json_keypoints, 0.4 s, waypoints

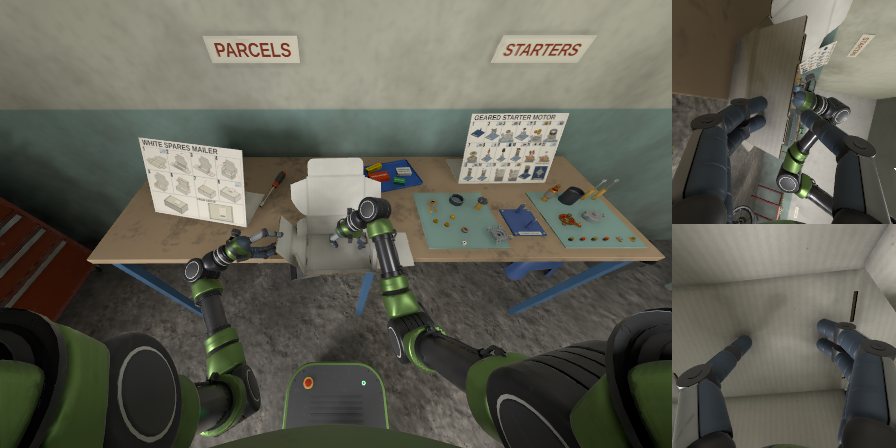R 557 -45 870, 11 -1 -99, 4 -100 2, 72, tips 0 -45 145, 12 44 147, -12 44 146. L 503 190 978, 43 -86 -26, 11 -24 96, 37, tips 0 27 146, 12 -26 147, -12 -28 147. Base. Head 0 53. Camera 104 1 1590, 61 0 -79, 0 -100 0
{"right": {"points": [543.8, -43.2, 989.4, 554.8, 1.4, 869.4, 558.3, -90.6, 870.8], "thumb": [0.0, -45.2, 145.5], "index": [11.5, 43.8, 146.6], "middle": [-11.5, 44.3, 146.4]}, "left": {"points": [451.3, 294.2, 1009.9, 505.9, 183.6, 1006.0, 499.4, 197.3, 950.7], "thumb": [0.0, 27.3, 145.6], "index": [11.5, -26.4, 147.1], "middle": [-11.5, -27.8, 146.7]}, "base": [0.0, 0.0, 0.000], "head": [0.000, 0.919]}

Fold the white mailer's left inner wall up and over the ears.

{"right": {"points": [543.4, -45.5, 978.1, 554.5, -7.0, 858.6, 557.6, -84.0, 858.9], "thumb": [0.0, -44.0, 145.4], "index": [11.5, 43.5, 146.9], "middle": [-11.5, 38.9, 148.0]}, "left": {"points": [482.0, 259.5, 1031.9, 524.6, 144.1, 1027.6, 519.9, 157.4, 974.5], "thumb": [0.0, 27.2, 145.7], "index": [11.5, -27.2, 147.1], "middle": [-11.5, -23.2, 145.5]}}
